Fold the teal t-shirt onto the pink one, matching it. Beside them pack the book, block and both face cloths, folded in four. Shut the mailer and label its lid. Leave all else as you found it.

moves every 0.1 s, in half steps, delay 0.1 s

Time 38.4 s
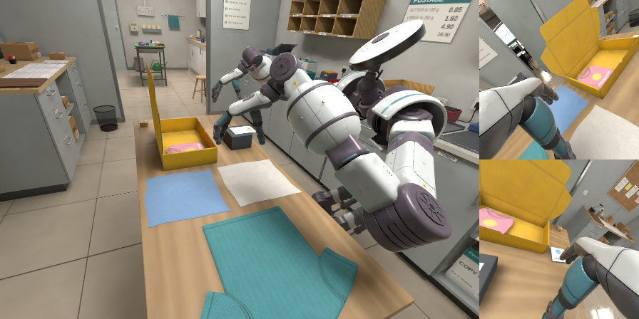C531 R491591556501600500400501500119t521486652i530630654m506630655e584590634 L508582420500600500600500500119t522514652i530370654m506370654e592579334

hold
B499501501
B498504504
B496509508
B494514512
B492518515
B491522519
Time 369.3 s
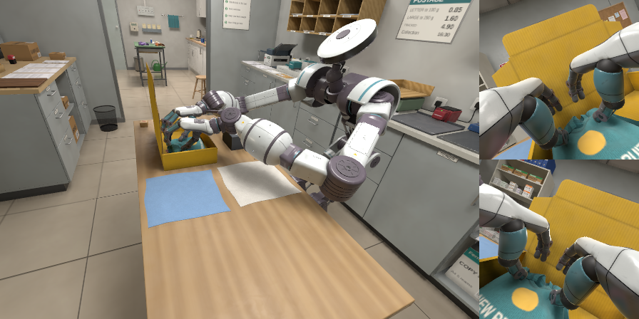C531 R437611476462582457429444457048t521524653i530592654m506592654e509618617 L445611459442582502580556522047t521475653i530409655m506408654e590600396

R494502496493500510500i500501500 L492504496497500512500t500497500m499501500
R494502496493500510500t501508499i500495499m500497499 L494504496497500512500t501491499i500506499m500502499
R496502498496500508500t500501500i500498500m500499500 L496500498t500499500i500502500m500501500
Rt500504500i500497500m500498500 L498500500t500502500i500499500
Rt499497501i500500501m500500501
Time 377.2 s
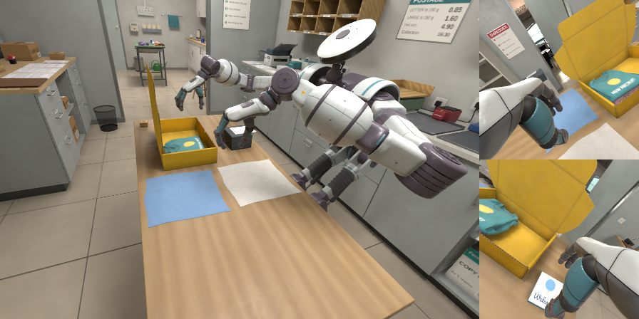C531 R441606559498600498412497452095t521500654i530616655m505616655e525590664 L502587423485599503596514526043t521474653i530410655m505410655e631573373

R494542506t500495500i500505500m500505500e508502508
R496542504t500497500i500503500m501503500
R498542502t500496500i500504500m501504500
R498538502
R498526502
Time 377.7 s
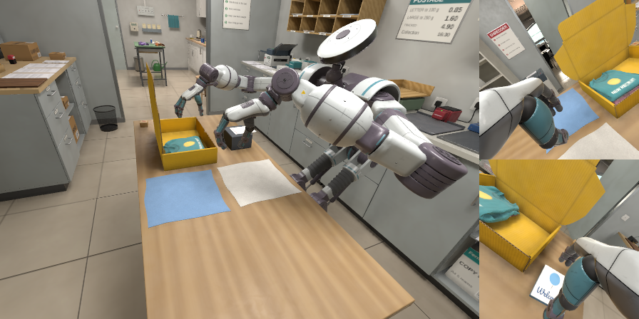C531 R440618560499600499412498452109t521493654i530623655m506622655e526592665 L502587423485599503596514526043t521474653i530410655m505410655e631573373

hold
hold
hold
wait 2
R500502500
hold
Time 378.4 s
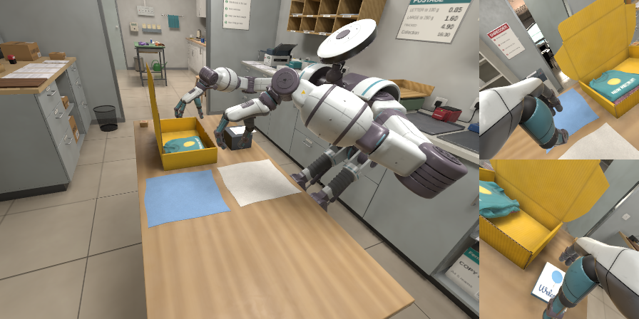C531 R439621560498600499412498452112t521492654i530624655m506624655e527593666 L502587423485599503596514526043t521474653i530410655m505410655e631573373

hold
hold
R500510498t500501500i500499500m500499500
R500518498t500503501i500498501
R502522500t500499500i500500499
R502520500t500502499i500497499m500497499
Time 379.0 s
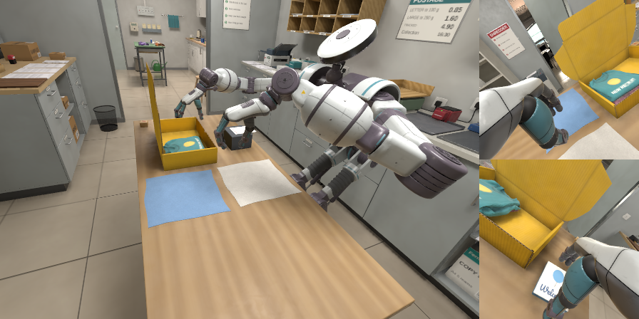C531 R439622560499600499412498452110t521493654i530623655m506623655e527593666 L502587423485599503596514526043t521474653i530410655m505410655e631573373

R500514500i500499499
R500508500
R500504500500500498500t500502501i500501500
Rt499500500i500498500
Rm500500501
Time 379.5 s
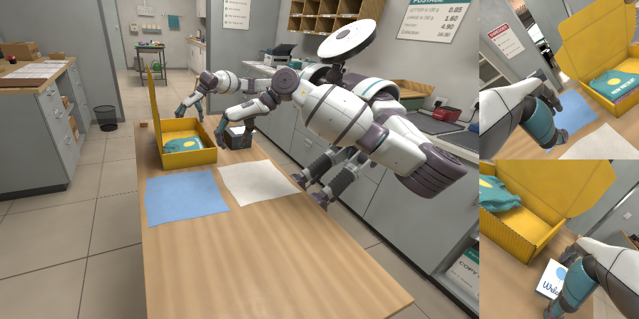C531 R440626560499600499412498452105t522495653i530622655m506620654e528594666 L502587423485599503596514526043t521474653i530410655m505410655e631573373

Ri500500499m500498501
Rt500502500i500498500
Rt501506501i500497501m500498500
Rt500501500i500498500
Rt500503500i500497500
Rt500510501i500493501m500497500
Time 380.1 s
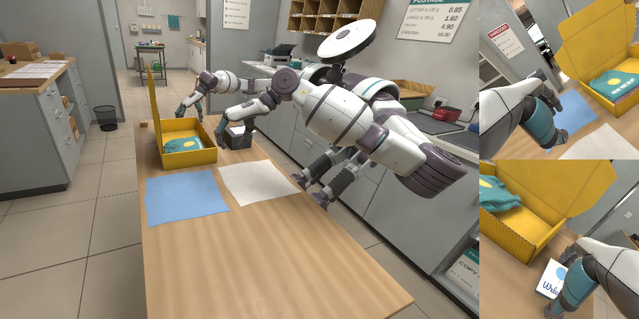C531 R440626560499600499412499452098t521499654i530618655m506618655e528594666 L502587423485599503596514526043t521474653i530410655m505410655e631573373

Rt500501500i500499500
Rt500502500i500498500m500499500
Rt500510500i500493500m500496500
Rt501521500i500486501m500493500
Rt501521499i500486500m500493499
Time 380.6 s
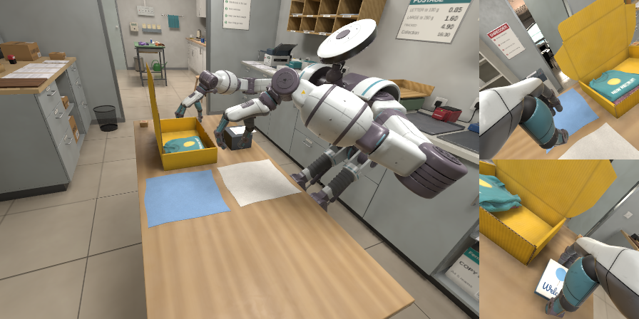C531 R440626560499600499412499452088t521505654i530613655m506615655e528594666 L502587423485599503596514526043t521474653i530410655m505410655e631573373

Rt501521499i500485500m500492499
hold
Rt501521499i499485500
Rt501522499
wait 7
R500486500
R500474498
R502466498
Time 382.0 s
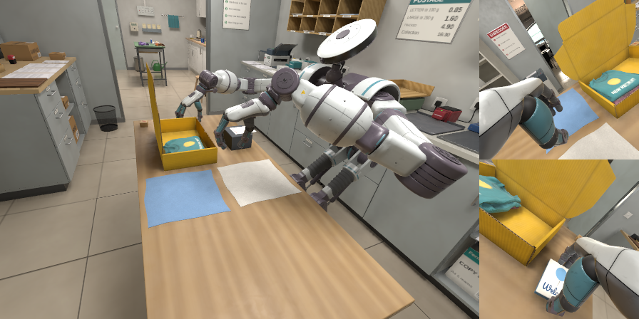C531 R439625560499600499412499452084t521507654i530611655m506612654e527594666 L501587423485599503596514526043t521474653i530410655m505410655e631573373

R502468498
R500468498
R498470498
R500480500
hold
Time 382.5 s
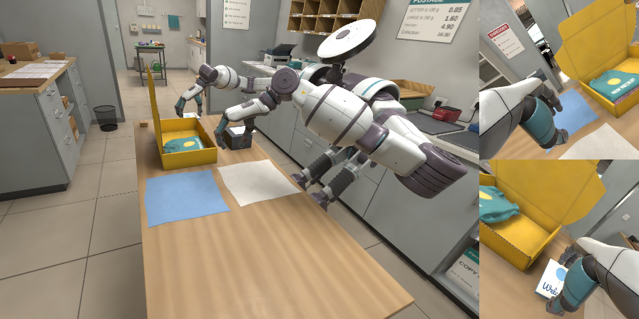C531 R440617559499600499412499452084t521507654i530611655m506612654e526592664 L502587423485599503596514526043t521474653i530410655m505410655e631573373

hold
hold
R498472496
R497446490e483482485
R495438484502502500500
R495446480
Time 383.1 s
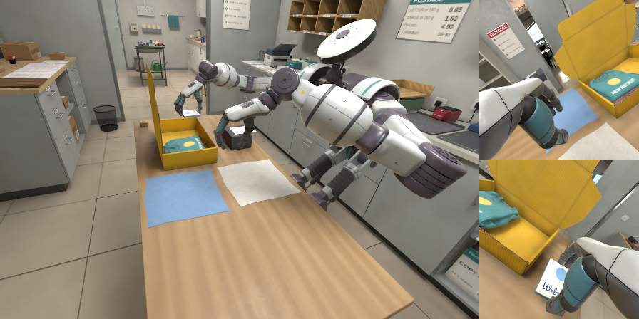C531 R439610559499600499412499452084t521507654i530611655m506612654e524590663 L501587423485599503596514526043t521474653i530410655m505410655e631573373

R493456476500502500500
R492468471
R490482459500504500500
R489490445
R488494427500504502500
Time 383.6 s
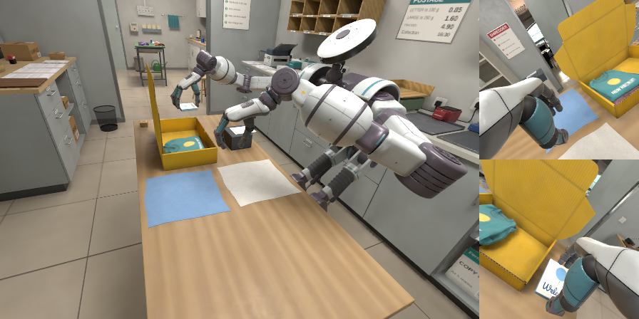C531 R438600552500600499411499454084t521507654i530611655m506612654e517589654 L502587423485599503596514526043t521474653i530410655m505410655e631573373

R489494415500504502500
R491496407502504500500e459500419
R489496409e462496422
R491496419500504502500
R490500431500504502500
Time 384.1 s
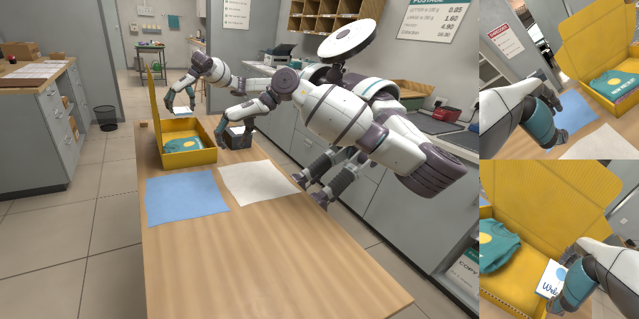C531 R434599529500600500410500457084t521507654i530611655m506612654e506590634 L502587423485599503596514526043t521474653i530410655m505410655e631573373

R491508445
R493518455500502502500
R492530463
R494540468498502500500
R495546478
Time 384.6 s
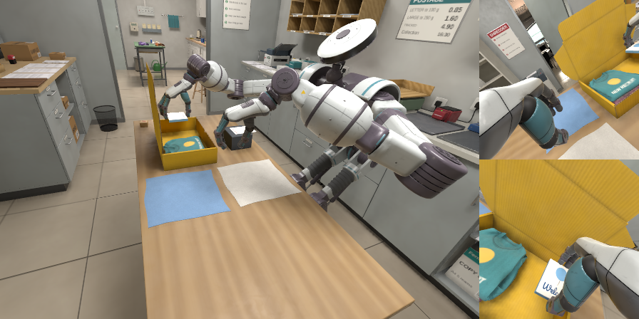C531 R432603514499600500409499459084t521507654i530611655m506612654e502592621 L502587423485599503596514526043t521474653i530410655m505410655e631573373

R497548486500502502500e502514496
R498546492
R500540498
R500542500
R500542500
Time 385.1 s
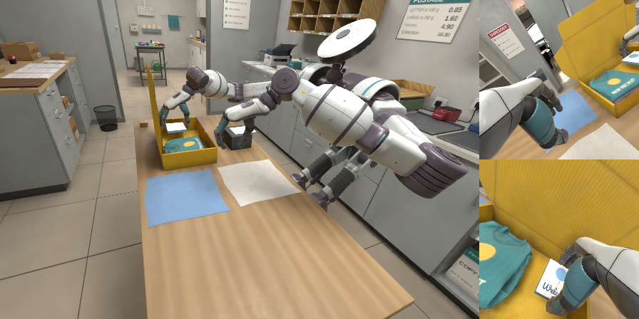C531 R431615510499600500408499461084t521507654i530611655m506612654e503597620 L502587423485599503596514526043t521474653i530410655m505410655e631573373

R500536500
R500528500
R500520500
R500514500
R500510500
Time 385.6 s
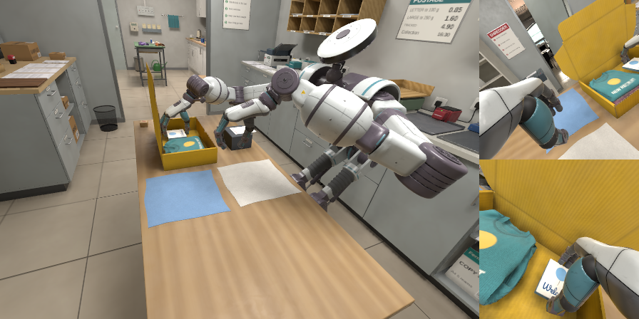C531 R431624510499600500408499461084t521507654i530611655m506612654e504601621 L502587423485599503596514526043t521474653i530410655m505410655e631573373

R500508500
hold
hold
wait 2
R500500500t500521499
Rt500519499i500486500m500494500
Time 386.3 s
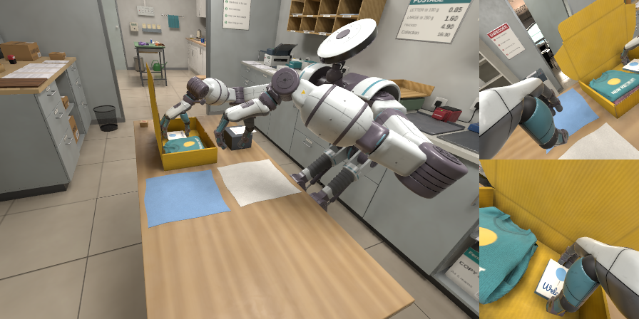C531 R431625510499600499408499461084t521507654i530611655m506612654e505602621 L502587423485599503596514526043t521474653i530410655m505410655e631573373

R500502500t500514500i500490500m500495500
Rt501505500i500497500m500498500
Rt501500500i500501500m500501500
hold
Rt500500501i500501500m500501500
hold
Rt500499500i500501500m500501500
Rt500497500i500504501m500504500
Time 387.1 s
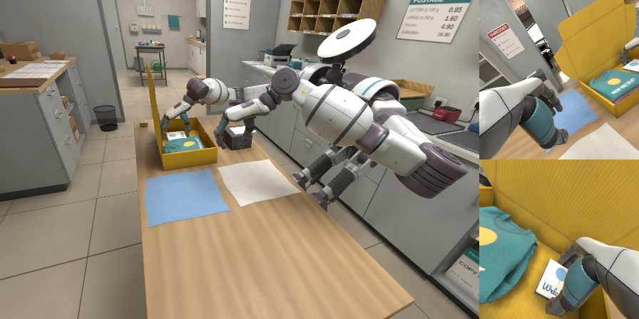C531 R431626510499600499408499461089t521504654i530613655m506614654e505602621 L502587423485599503596514526043t521474653i530410655m505410655e631573373

Rt500496500
R500498500i500501500
Rt500498499i500500499
R500492500t500498499
R502484502
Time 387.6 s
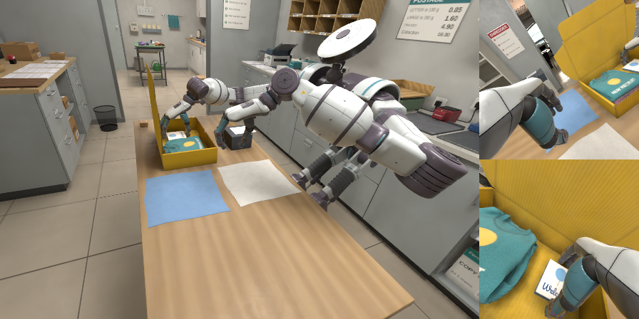C531 R431625510499600500408499461097t521500654i530617655m506618654e505602621 L502587423485599503596514526043t521474653i530410655m505410655e631573373

R502470502i500501500
R502456502
R502444500e490470495
R502434502e488464495
R502426504e488464493
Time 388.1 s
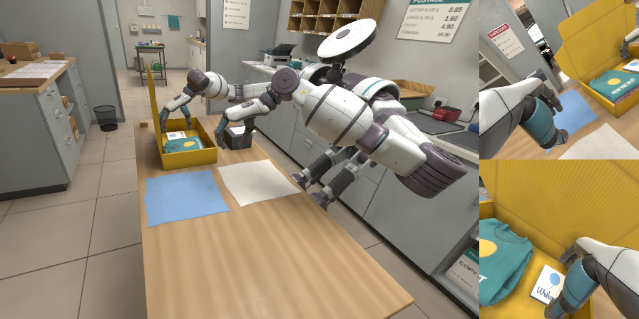C531 R431614511499600499408498461099t521499653i530618655m506618654e503598620 L502587423485599503596514526043t521474653i530410655m505410655e631573373

R502428504e489464489
R502452502e492478492
R502484500
hold
hold
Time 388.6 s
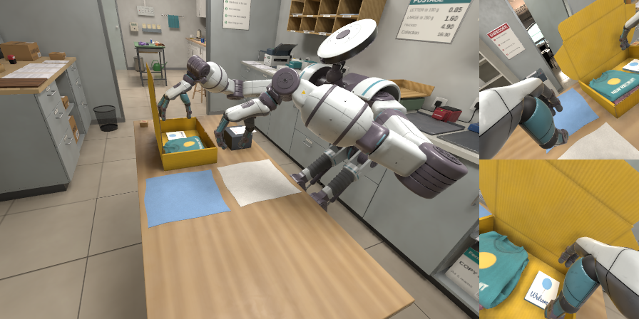C531 R432602511499600499408499461099t521499653i530618655m506618654e501592619 L502587423485599503596514526043t521474653i530410655m505410655e631573373

R486492537498502500500t501502500i500499500m500498500
R472484575498504502500t501504500i500496500m500495500
R465482592498506504500t500505500i500496500
R467488586496506502500t500505500i500496500m500495500e521490559
R469494578496506502500t500505500i500496500m500495500
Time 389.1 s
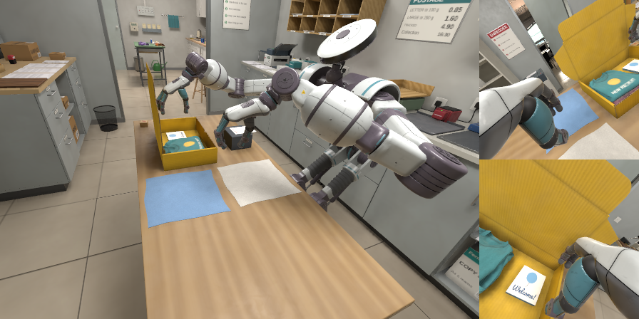C531 R426599526497600498407496464090t521503653i530614655m506613654e504591627 L502587423485599503596514526043t521474653i530410655m505410655e631573373

R468496572498506504500t500505500i500496500m500495500
R460502570498508504500t500504500i500496500m500496500 L500502498
R450506565498508504500t500504500i500495500m500496500
R439512559498506504500t500503500i500495500m500497500
R431516550498506504500i500499500m500499500e504498508
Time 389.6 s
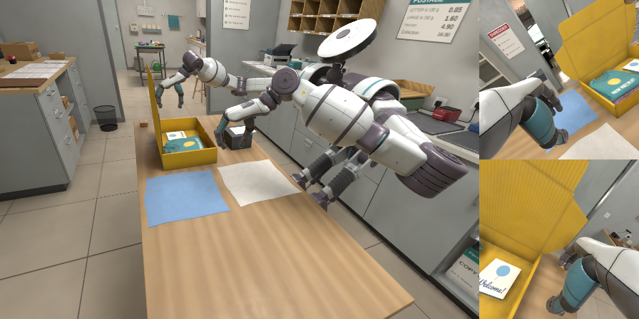C531 R415600545494600495405493470076t522510653i530607655m506606654e509590639 L502587423485599503596514526043t521474653i530410655m505410655e631573373

R432520532498506504500t500510500i500495500m500497500e496496496
R437520514498506506500t500502500i500497500
R446522497t500502500i500498500m500499500
R453522487500504502500t500507500i500495500m500496500
R455524479t500501500i500499500m499500500
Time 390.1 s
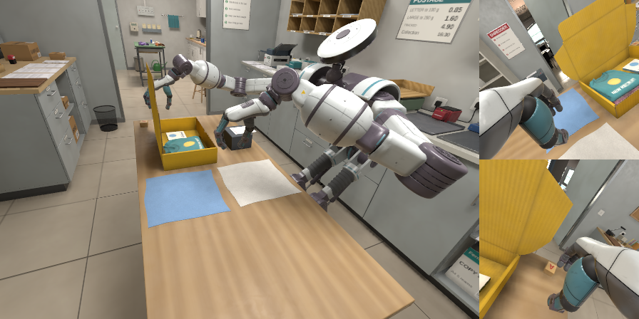C531 R399604551492599494404490474068t521515653i530603655m506603654e507591636 L502587423485599503596514526043t521474653i530410655m505410655e631573373

R455526479500502502500t500504500i500497500m500498500
R453528479t500496500i500501500
R453530477500502502500t500497500
R453532475
R455532477
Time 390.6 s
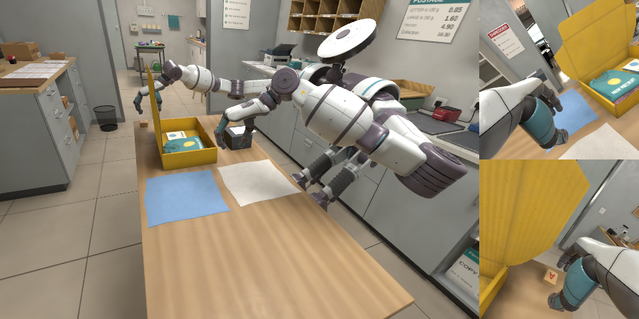C531 R385613545492599494403490476064t521516653i530601655m506601655e503592624 L502587423485599503596514526043t521474653i530410655m505410655e631573373

R471520484
hold
Ri500499500
R502498500
R500502498t500502500i500498500m500498500
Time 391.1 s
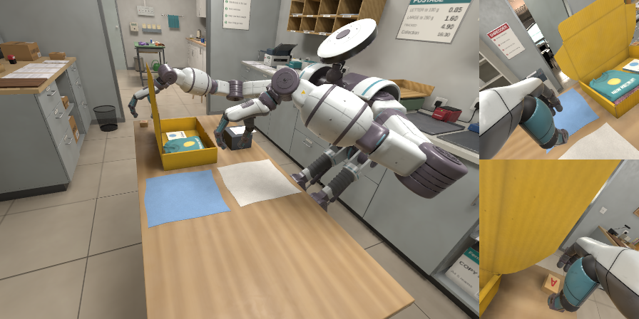C531 R380616543491599494403490476065t521516653i530601655m506601655e501592617 L502587423485599503596514526043t521474653i530410655m505410655e631573373

R496514492502500498500t500503500m500499500
R493524488504500494500t500509500i500495500m500497500
R493526486504500492500t500502500i500497500
R497524490504500492500t500505500i500496500m500497500
R498522496t500498500i500499500e495494488
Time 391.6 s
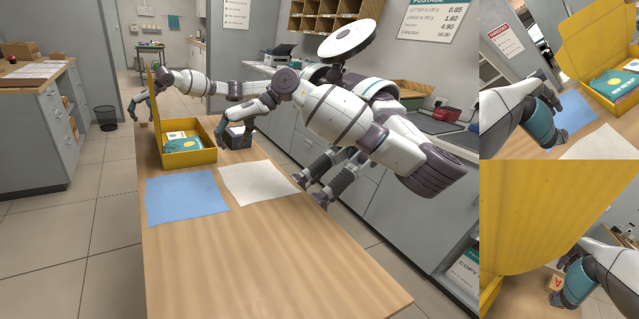C531 R379621541495600496403495476055t521521653i530596655m506598655e500592613 L502588422485599503596514526043t521474653i530410655m505410655e631573373

R500522498500500498500t500499500
R500518502
R500516502
hold
R500502498
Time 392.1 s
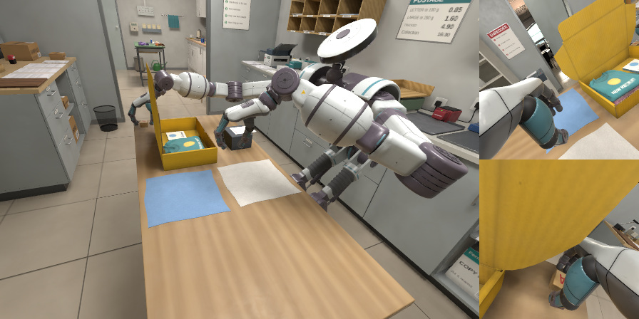C531 R379626541497600497403497476055t521520653i530595655m506596655e500593611 L502587423485599503596514526043t521474653i530410655m505410655e631573373

Rt500501500i500498500m500498500
Rt500502500m500499500
Rt501510499i500493499m500497499
Rt500502500i500499500m500498500
Rt500505500i500496500m500497500
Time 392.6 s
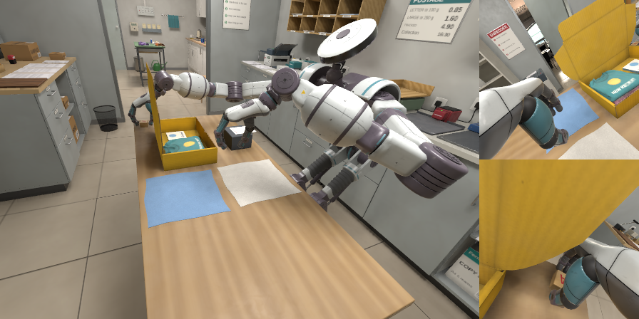C531 R379626540497600497403496476046t522526653i530590654m506594654e500593611 L502587423485599503596514526043t521474653i530410655m505410655e631573373

Rt499499500i500499500m499500500
Ri500499500m499497500
Rt500506499i500496499
Rt500500501i500499500m500499500
Rt500501500i500499500m500498500
Rt500502500i500499500
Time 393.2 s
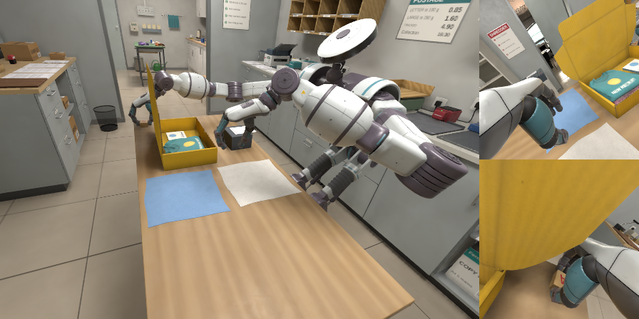C531 R379626540497600497403496476041t521527653i529588654m505590654e500593611 L502587422485599503596514526043t521474653i530410655m505410655e631573373

Rt501513497i500492498m501495499
Rt502521495i500486497m501493498
Rt502521495i500486497m500493498
Ri500486497m500493498
Rt502521495i500485497
hold
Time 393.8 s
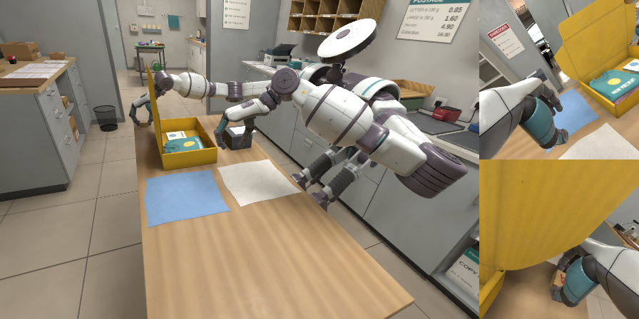C531 R379626540497600497403496476035t522531653i530586654m506587654e500593611 L502587423485599503596514526043t521474653i530410655m505410655e631573373

hold
hold
hold
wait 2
R504486504
R508472508
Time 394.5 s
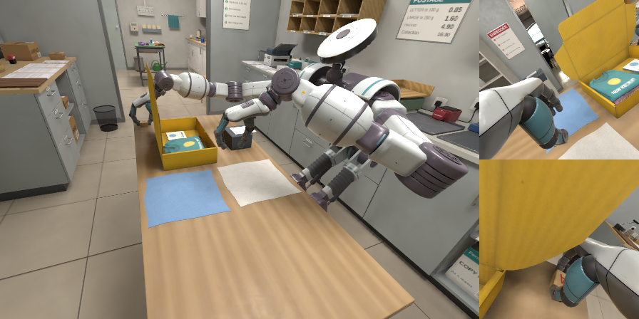C531 R379626540497600497403496476035t522531653i530586654m506587654e500593611 L502587423485599503596514526043t521474653i530410655m505410655e631573373

R510464509
R510466509
R510466509
R508470508
R506482504
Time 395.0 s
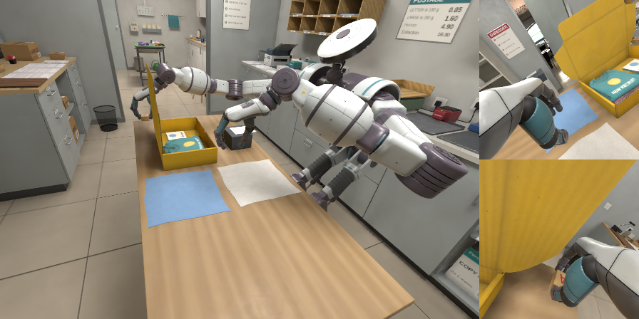C531 R381617542497600497403496476035t522531653i530586654m506587654e500591615 L502587422485599503596514526043t521474653i530410655m505410655e631573373

hold
hold
hold
R529484512502490500500
R559466525502480500500
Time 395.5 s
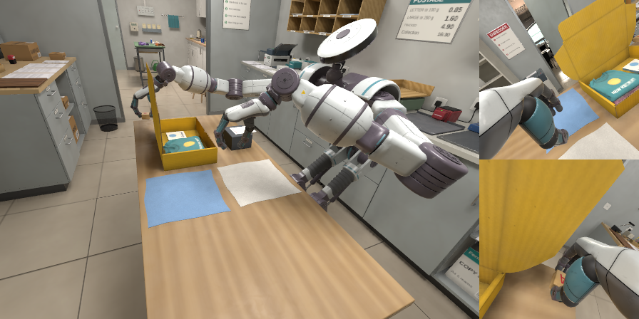C531 R383615543497600497403496475035t522531653i530586654m506587654e500590615 L501588422485599503596514526043t521474653i530410655m505410655e631573373

R568460532500478500500e524496577
R566462530498478498500
R563468526498478498500
R557472521500478498500
R551478519500478496500
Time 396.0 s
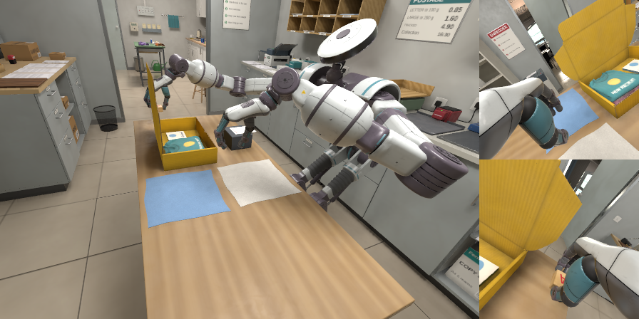C531 R398606550496600497410495458034t521531653i530586654m506587654e506590633 L502587423485599503596514526043t521474653i530410655m505410655e631573373

R547480517500476496500
R545486511500474498500
R542488506498470498500
R542490496498468498500
R543492488500470498500
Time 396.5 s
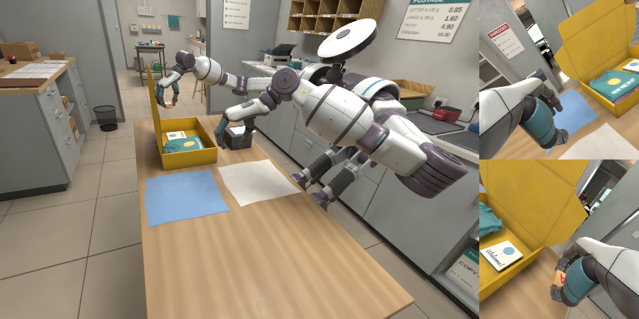C531 R412601553498600496424496435034t521531653i530586654m506587654e510590642 L502587423485599503596514526043t521474653i530410655m505410655e631573373

R543492482500470498500
R543492476500468498500e500496502
R544494470500468498500
R544494468500470498500
R542494464500470498500
